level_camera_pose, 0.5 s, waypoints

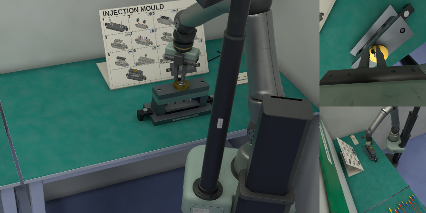R 139 1035 1529, 0 100 0, 94 0 -33, 15. Base. Camera 1173, 4 61 79, 100 -7 0
R535759632500600500594500467015 B500500500

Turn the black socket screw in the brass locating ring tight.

R535758632500600500575500567014
